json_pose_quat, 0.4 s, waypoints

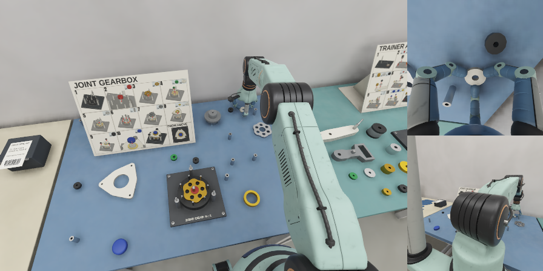R 675 -119 -2, 0 0 -100, 98 -22 0, 32, tips 0 -24 131, 21 12 131, -21 12 131. Base. Camera 42 197 700, 59 -11 -80, -18 -98 0
{"arm": {"position": [0.675, -0.119, -0.002], "rotation": [0.000, 0.782, 0.624, 0.000], "gripper": 0.032, "thumb": [0.000, -0.024, 0.131], "index": [0.021, 0.012, 0.131], "middle": [-0.021, 0.012, 0.131]}, "base": [0.000, 0.000, 0.000]}

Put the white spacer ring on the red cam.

{"arm": {"position": [0.668, -0.113, 0.017], "rotation": [0.000, 0.782, 0.624, -0.001], "gripper": 0.017, "thumb": [0.000, -0.014, 0.127], "index": [0.007, 0.004, 0.123], "middle": [-0.007, 0.004, 0.123]}}
